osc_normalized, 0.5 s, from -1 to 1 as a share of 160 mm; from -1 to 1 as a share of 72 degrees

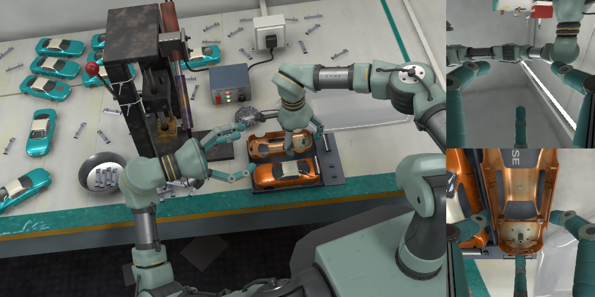R 586 -45 43, -2 -7 -100, 71 -71 4, 86, tips 0 -51 147, 44 26 147, -44 25 147. L 456 147 273, 0 -100 0, 87 1 -50, 93, tips 0 55 146, 47 -27 146, -47 -27 146. Base. Camera -247 322 1192, 61 -11 -79, -32 -94 -11

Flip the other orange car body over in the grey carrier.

[-0.001, -0.002, -0.003, 0.000, 0.000, 0.000, 0.09, 0.000, 0.051, -0.005, -0.059, -0.035, -0.005, 0.058, -0.034, -0.005, 0.000, 0.000, 0.000, 0.000, 0.000, 0.000, -0.31, 0.000, 0.000, 0.000, 0.000, 0.000, 0.000, 0.000, 0.000, 0.000, 0.000, 0.000, 0.000]
